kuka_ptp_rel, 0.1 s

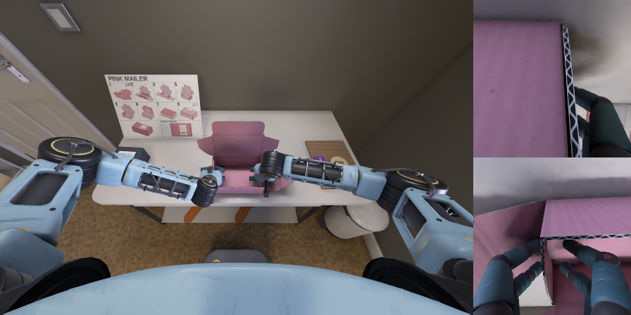R joints 54 38 -86 110 37 -78 -12, 445 -107 38, 34 -1 -94, 4 100 0, 25, tips 18 -19 130, 19 22 130, -19 18 130, -19 -20 130. L joints 74 30 -122 112 10 -73 25, 467 97 33, 71 0 -70, -1 100 0, 7, tips 18 14 129, 19 -9 128, -19 -9 129, -19 13 129. Torso joints 697. Base. Head 0 55. Camera 124 -1 637, 57 0 -82, 0 -100 0

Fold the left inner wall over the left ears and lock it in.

R: PTP_REL {A1 0.19, A2 0.24, A3 0.20, A4 0.44, A5 0.28, A6 -0.31, A7 -0.06}
R: GRIP(34.7)
L: GRIP(3.7)
